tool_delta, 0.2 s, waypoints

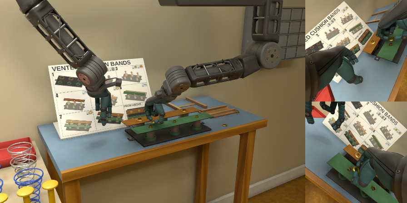R 6 432 1058, -2 100 4, -61 -4 79, 9, tips 17 29 107, 18 63 108, 6 43 71, -10 41 63. L -169 391 1001, 1 100 0, 0 0 -100, 51, tips 15 -14 125, 24 -80 125, 7 -80 125, -10 -40 66. Base. Camera 500, 0 31 95, 100 0 0

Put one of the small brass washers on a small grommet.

R517500506500500501498t500501499i500498499r500500500 L500500500500500499499t500501500i500500500m500500500r500500499 B500500500
